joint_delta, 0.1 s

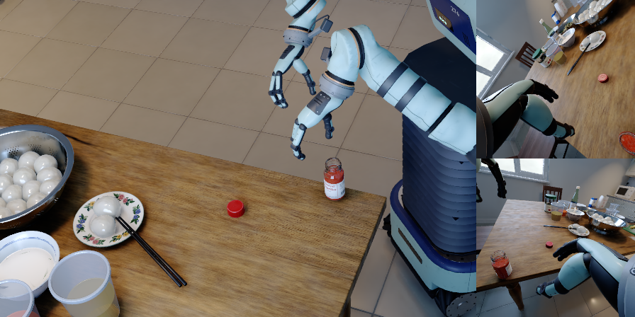R joints 105 56 -75 116 -136 62 -94, 545 26 163, -8 56 -82, 100 9 -3, 59, tips 13 4 105, 18 75 105, 3 77 105. L joints 88 66 -36 105 107 -129 107, 603 247 235, -1 0 -100, -97 -25 1, 58, tips 13 -5 105, 18 -75 106, 4 -77 105. Torso joints 116. Camera 965 1173 1188, -16 -70 -70, -93 35 -14

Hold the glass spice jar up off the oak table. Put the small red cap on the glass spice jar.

R418483532489452412560505t500496499i500502500m500501500 L520404465408406509506505t500503499i500498500m500499500
